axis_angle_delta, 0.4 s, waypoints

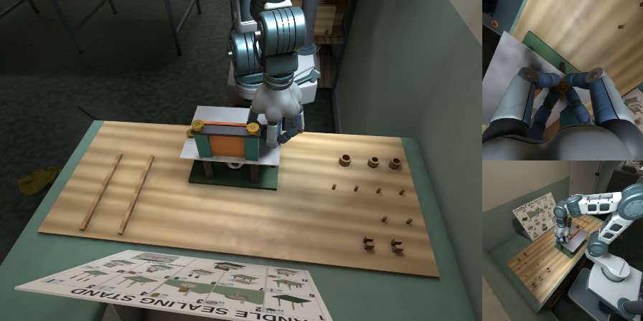R 453 51 992, 0 0 -100, 99 -17 0, 18, tips 0 -18 156, 18 0 156, 0 19 157, -19 0 155. Base. Camera 927 31 1500, -61 -9 -78, -7 100 -6

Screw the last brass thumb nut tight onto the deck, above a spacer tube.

position: 0.0 0.0 0.0; rotation: 0.05 0.49 0.87 0.3; gripper: 1.8; thumb: 0.0 -0.2 0.0; index: 0.2 0.0 0.0; middle: 0.0 0.2 0.0; ring: -0.2 0.0 0.0
base: 0.0 0.0 0.0
